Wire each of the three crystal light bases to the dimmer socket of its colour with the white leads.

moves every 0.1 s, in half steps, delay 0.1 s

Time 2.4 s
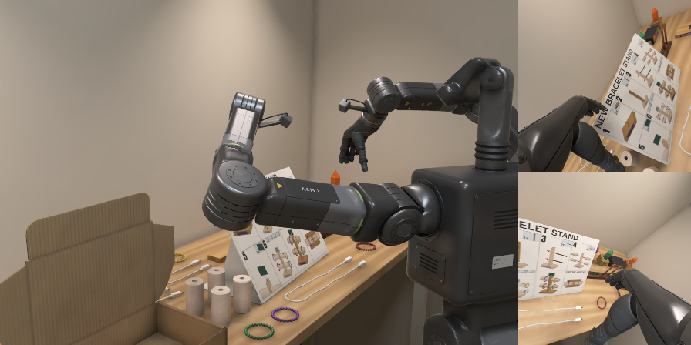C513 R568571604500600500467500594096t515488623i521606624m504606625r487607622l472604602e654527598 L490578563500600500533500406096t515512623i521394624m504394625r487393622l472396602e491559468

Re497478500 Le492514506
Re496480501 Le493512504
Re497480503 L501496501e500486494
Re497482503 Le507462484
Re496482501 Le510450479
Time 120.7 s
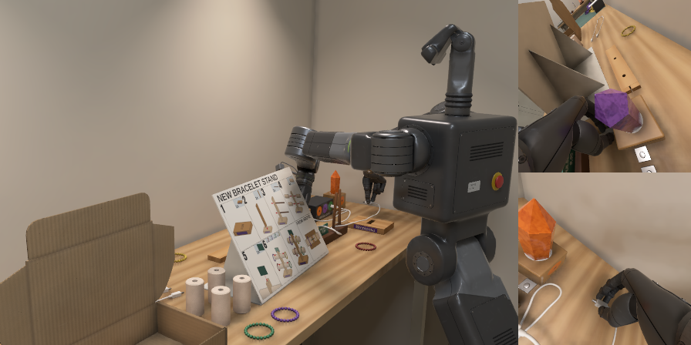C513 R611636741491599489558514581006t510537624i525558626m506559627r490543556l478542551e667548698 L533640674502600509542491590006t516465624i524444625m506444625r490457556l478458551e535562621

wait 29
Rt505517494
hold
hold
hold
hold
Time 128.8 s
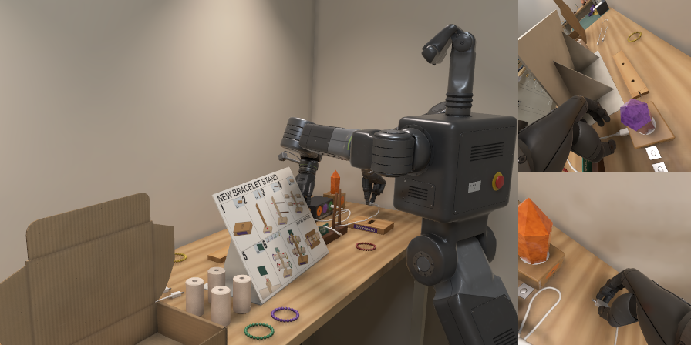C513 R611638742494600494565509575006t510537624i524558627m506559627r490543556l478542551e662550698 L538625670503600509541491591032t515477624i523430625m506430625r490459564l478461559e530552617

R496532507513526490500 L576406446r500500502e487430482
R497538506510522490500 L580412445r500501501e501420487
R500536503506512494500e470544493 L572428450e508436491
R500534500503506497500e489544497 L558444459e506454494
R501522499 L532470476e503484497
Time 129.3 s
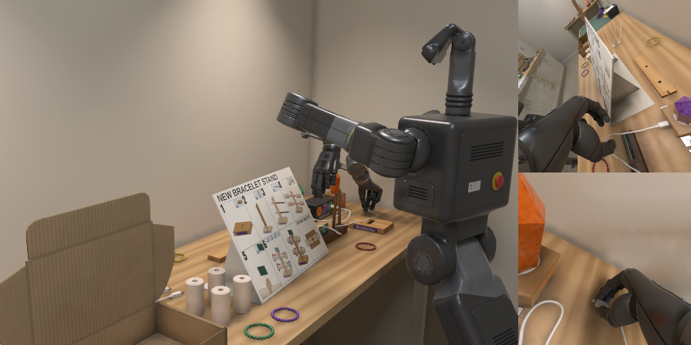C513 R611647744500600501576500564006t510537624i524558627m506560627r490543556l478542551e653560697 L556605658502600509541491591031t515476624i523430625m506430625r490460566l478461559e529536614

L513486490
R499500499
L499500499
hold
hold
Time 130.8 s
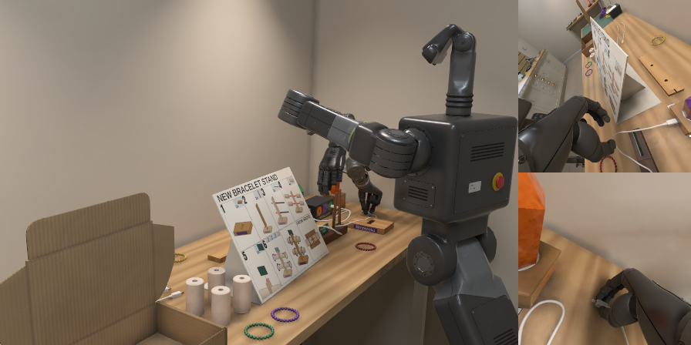C513 R611648744500600501577499564007t509537624i524558627m506559627r490543556l478542551e653561696 L558604657503600509541491591031t515476624i523430625m506430625r490460566l478461559e529535614

Rt500499500i500502500m500502500
Rt500499500i500503500m500503500
Rt500498500i500503500m500504500
Rt503492499i500508499m500509499r500499504l501498502
Rt504493500i499506499l501498503
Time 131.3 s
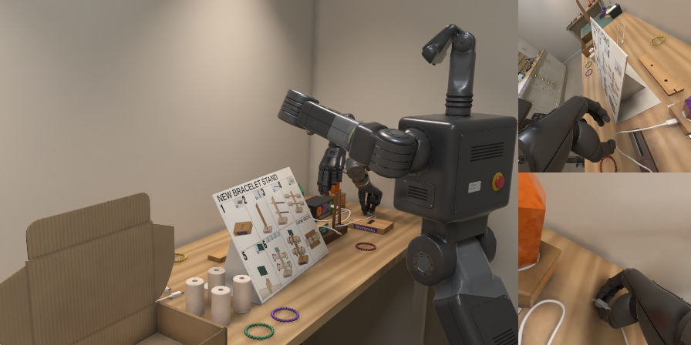C513 R611648744500600501577499564014t509533624i524562627m506562627r490543556l478542551e653561696 L558604658503600509541491591031t515476624i523430625m506430625r490460566l478461559e529535614

Rt504495500i499504499m500505499r500497504l500498506
Rt503499501m500499500r500499505
Ri500499500m500497500r500499505
R504496493500494500500l501500502
R510496487500488500500l501500502
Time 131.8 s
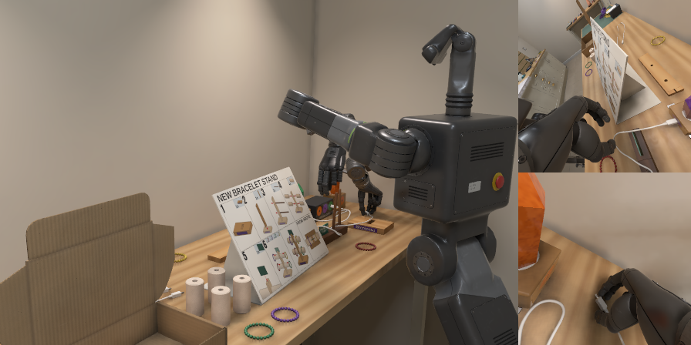C513 R611648744500600501576500565024t514527625i523566626m506567626r490540564l478539558e654560697 L558604658503600509541491591031t515476624i523430625m506430625r490460566l478461559e529535614

R510498487500490500500t501500500r500500502
R506502491
hold
hold
Rt500503500i500497500m500498500
Rt500506500i500494500m500494500
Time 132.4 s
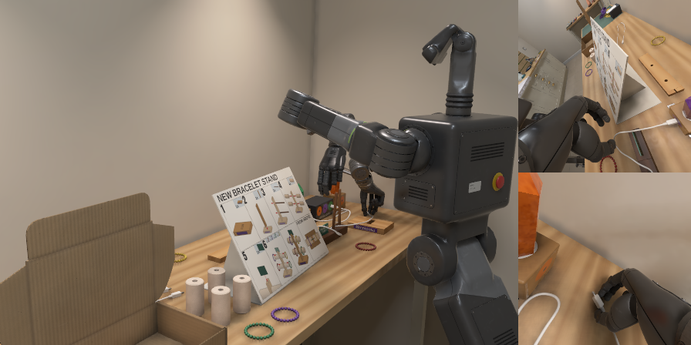C513 R612648743500600501573500569023t515528625i523566626m506566626r490540566l479539559e656560697 L558604657503600509541491591031t515476624i523430625m506430625r490460566l478461559e529535614

Ri500494500
Rt500507500i500494500m500494500
Rt500507499i500493499m500494499
Rt500502499i500498499m500494499
Rm500495500
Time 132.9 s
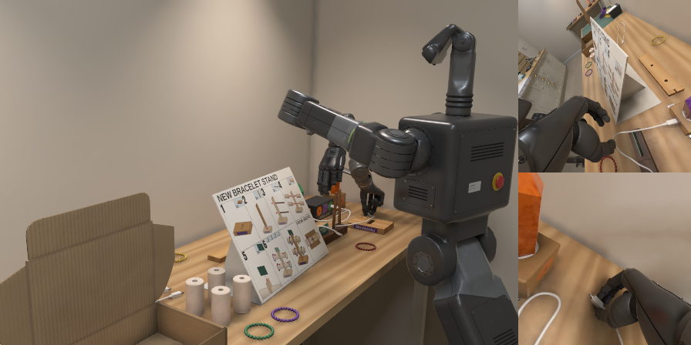C513 R612648743499600501573500569010t514533625i524558626m506557625r490540566l479539559e656559697 L558604657503600509541491591031t515476624i523430625m506430625r490460566l478461559e529535614

Rm500496500
Rt501503499i500499500m500501500
Rt501509498i499496499m500499498r500500499l500500499
Rt501514496i499494498m500497497r500500497l500500497
Rt501515495i499493497m500494497
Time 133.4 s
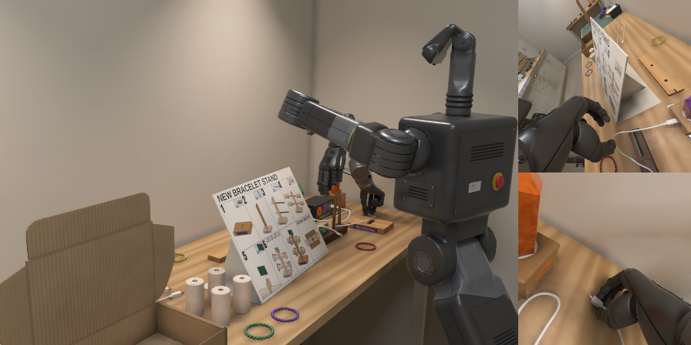C513 R612648743499600501573500569007t515534624i524558625m506554625r490540566l479539559e656560697 L558604657503600509541491591031t515476624i523430625m506430625r490460566l478461559e529535614

Rr500500497l501500497
Rt502514496r500500497l501501498
Rl501501498
Rr500500497l500500498
hold
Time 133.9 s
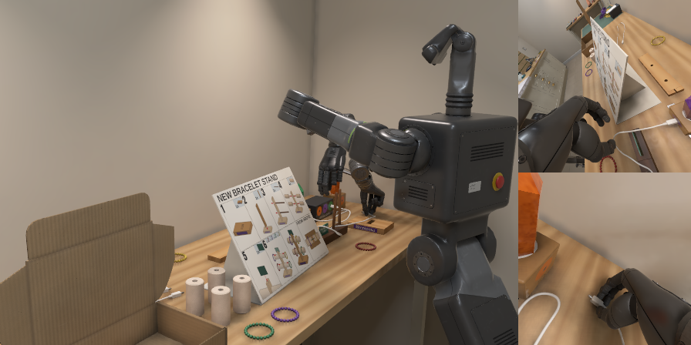C513 R612648743500600501573500569006t515535624i524558625m507554625r491540560l479540554e656560697 L558604657503600509541491591031t515476624i523430625m506430625r490460566l478461559e529535614

Ri498493498r499500497l500500498
Rt502513496i498494498m499495498
R500496497t501507498i499498499m499500499r500500501l500500501
R500494497t501498500i500504500m500507500r500500504l500499504
Rt500494500i500506500m500510500
Rt500493500i500506500m500509501
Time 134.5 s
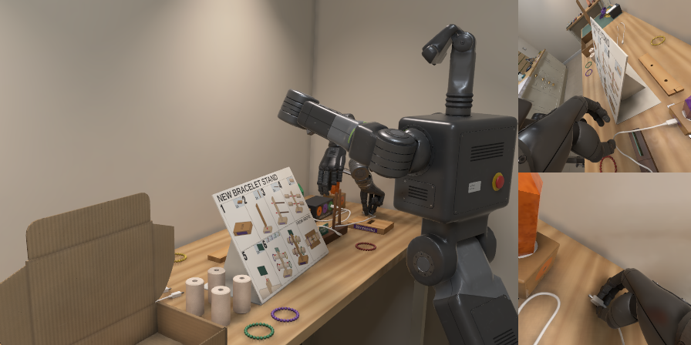C513 R612648743500600501573500569010t515534624i524561625m506558624r490540561l479539555e656559697 L558604658503600509541491591031t515476624i523430625m506430625r490460566l478461559e529535614

Rm500505501r500500502l500500502
Rt500498500i500501500r500500502
Rr500500502l501500502
R497496500501510501500r500500502
R497496503501522501500l500500502
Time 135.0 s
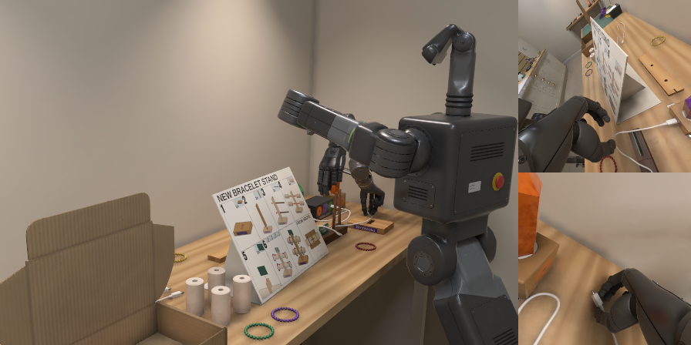C513 R612648743500600501573500568021t515528624i524565625m506565625r490540564l479539558e656559697 L558604658503600509541491591031t515476624i523430625m506430625r490460566l478461559e529535614

R494500503500532500500l500500501
R496502501500532500500
R497502500500524500500
Ri500501500
Rt501505499i500498500m500497499
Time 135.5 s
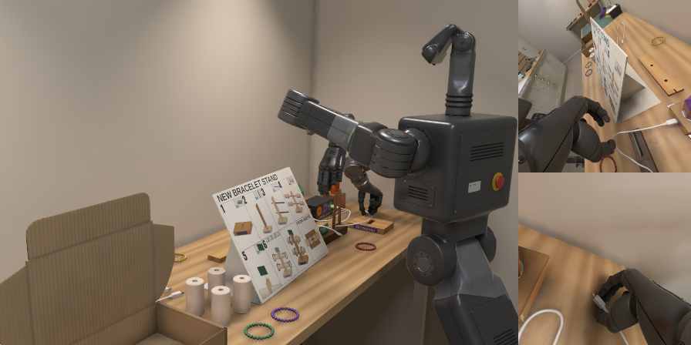C513 R611648744499600501587500550021t515528624i524565625m506565625r490540566l479539559e650563696 L558604658503600509541491591031t515476624i523430625m506430625r490460566l478461559e529535614

Rt501510498i499495499m500495498r500500498l501500498
Rt501513496i499494498m500493497r500500497
Rt501510497i499494498m500495498r500500497l501500497
Rr500500497
Rr500500497l501500497
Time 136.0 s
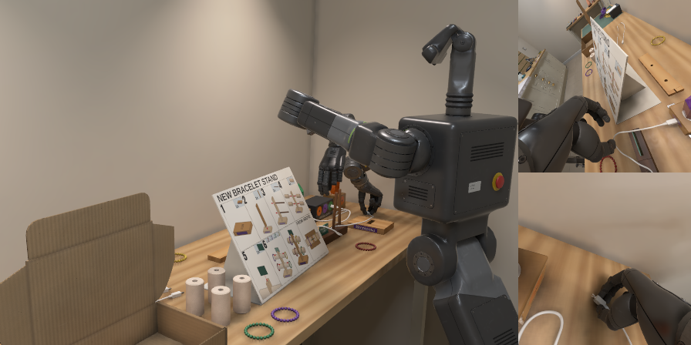C513 R611649744499600501587500550008t516537622i523561624m506560623r490540563l479539557e650563695 L558604658503600509541491591031t515476624i523430625m506430625r490460566l478461559e529535614

Rr500500497
Rm500497499r500500497l500500498
Rr500501497l500500498
Rt501507498l500501498
hold
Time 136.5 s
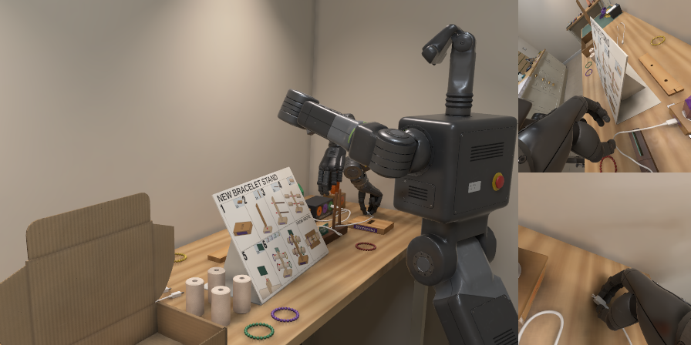C513 R611649744499600501586500550008t516537622i523561624m506559623r491540558l479539553e650563695 L558604658503600509541491591031t515476624i523430625m506430625r490460566l478461559e529535614

Ri500495499r499501499l500501499
Rm499496499l500501499
R501496499r499501499
Rr500501499l500501499
Rt501508498m500496499r500502499
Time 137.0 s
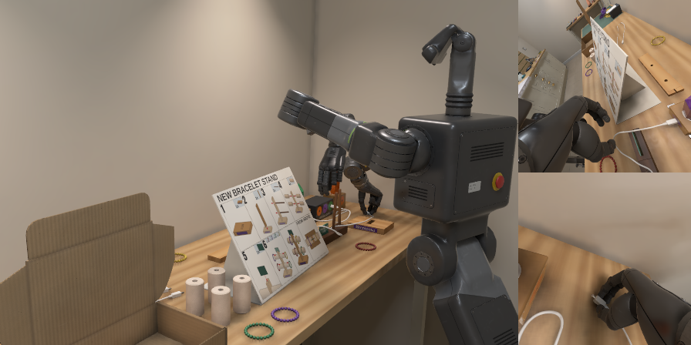C513 R612648744499600501587500550008t516537622i524561624m506559624r490541557l479541552e650563696 L558604657503600509541491591031t515476624i523430625m506430625r490460566l478461559e529535614

hold
hold
R499496499
hold
R500496497
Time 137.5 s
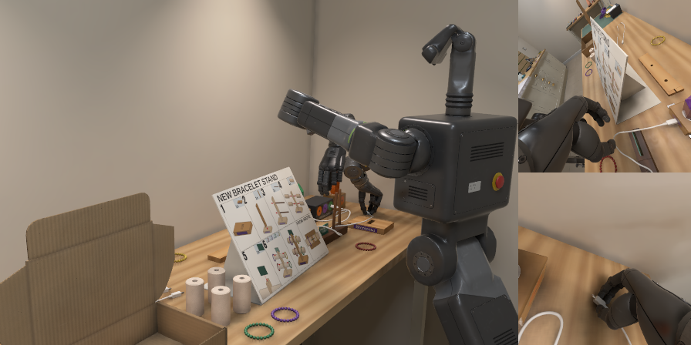C513 R611648744499600501587500550008t516537623i524561624m506559624r490543556l478541551e650563695 L558604657503600509541491591031t515476624i523430625m506430625r490460566l478461559e529535614

hold
hold
hold
R500474497
R496450496500498500500
R487424490497492503500
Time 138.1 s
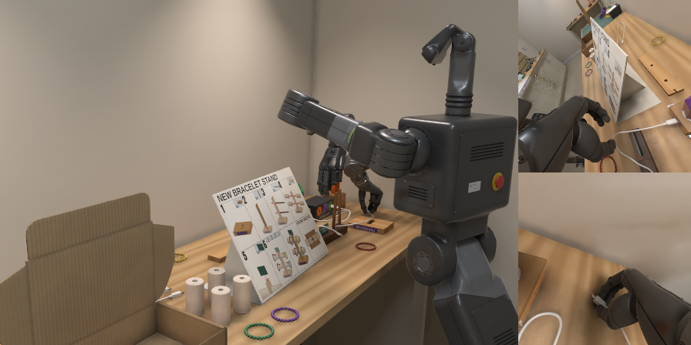C513 R611645744499600501586500550008t516537623i524561624m506559624r490543556l478541551e651562696 L558604658503600509541491591031t515476624i523430625m506430625r490460566l478461559e529535614

R476414482494482506500t501509497i499494499m500495498
R456418468493470510500
R435434455490462513500
R421462447487458513500
R414486445486456511500
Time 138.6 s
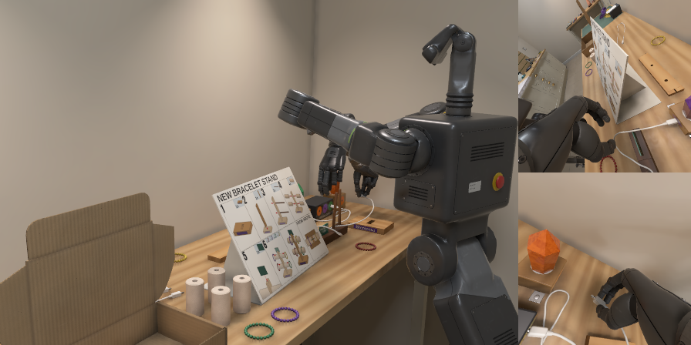C513 R599627736492599493570511570008t516537623i523560625m506559624r490543556l478541551e655549697 L558604657503600509541491591031t515476624i523430625m506430625r490460566l478461559e529535614

R411514445484458510500
R418536449486462509500
R435554461492474506500
R455556475496486504500
R479536487
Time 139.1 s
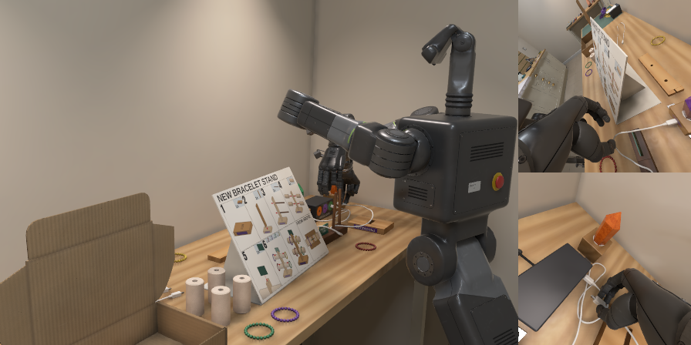C513 R580637725490598481548522585008t516537623i523560625m506559624r490543556l478541551e646555695 L558604657503600509541491591031t515476624i523430625m506430625r490460566l478461559e529535614

R494512494
R500498497
hold
hold
R484504507501502501500
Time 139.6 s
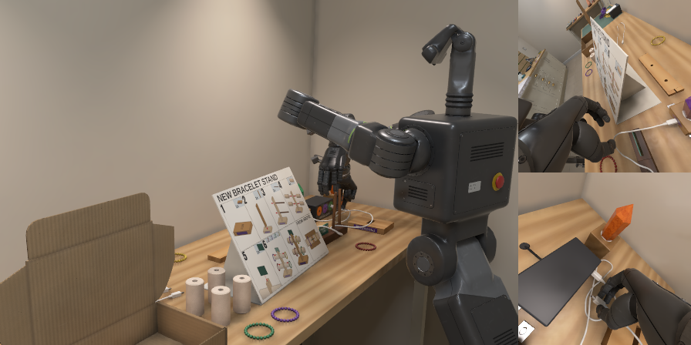C513 R580638724489597480547522585008t516537623i523560625m506559624r490543556l478541551e645557694 L558604657503600509541491591031t515476624i523430625m506430625r490460566l478461559e529535614

R470510516501504501500
R470508516501504501500
R480502511
R487498507
R492498503
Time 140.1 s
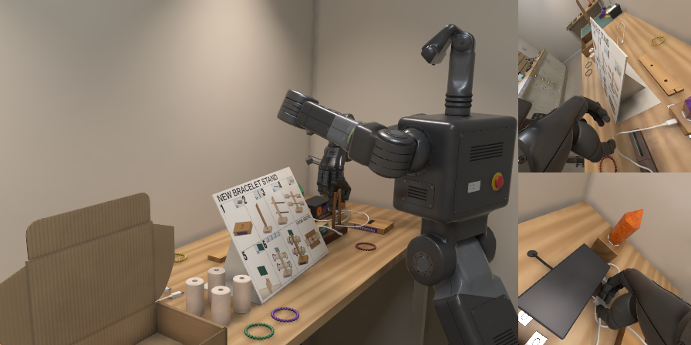C513 R574640728488597481549522584008t516537623i523560625m506559624r490543556l478541551e638560692 L558604657503600509541491591031t515476624i523430625m506430625r490460566l478461559e529535614

R492496503
R492496506
R490496507
R489496506501500501500
R490498504t504511497m500495498
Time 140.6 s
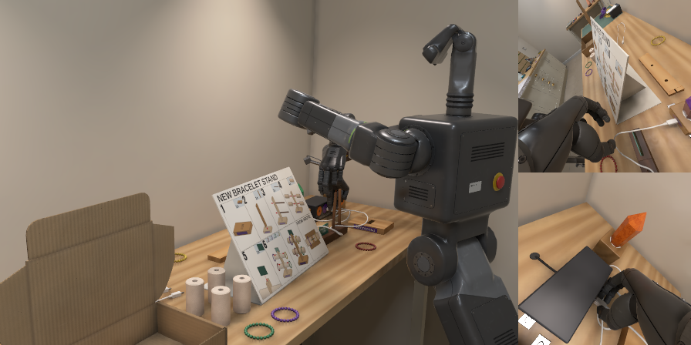C513 R573640729488597481549522584008t514536623i523559625m506558624r490543556l478541551e636561690 L558604657503600509541491591031t515476624i523430625m506430625r490460566l478461559e529535614

hold
hold
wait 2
R496498501t505520492i499491497m499490496r500500501l500500501
Rt507531485i498485494m499485493
Rt507533484m499485492
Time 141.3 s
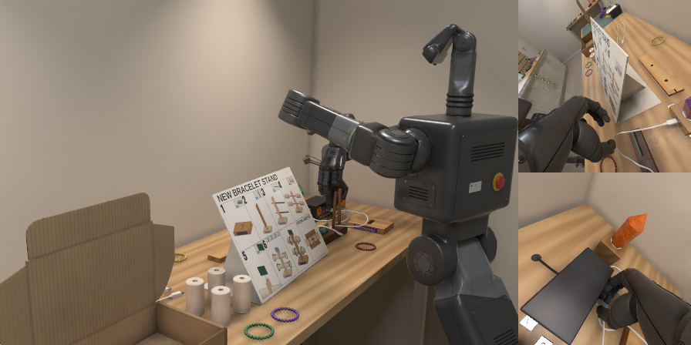C513 R572640729488598482549522584007t514536623i523558625m506558624r490543557l478541551e635561690 L558604657503600509541491591031t515476624i523430625m506430625r490460566l478461559e529535614

Rt507534483i498485493m499484491r500500499l500500499
hold
hold
hold
hold
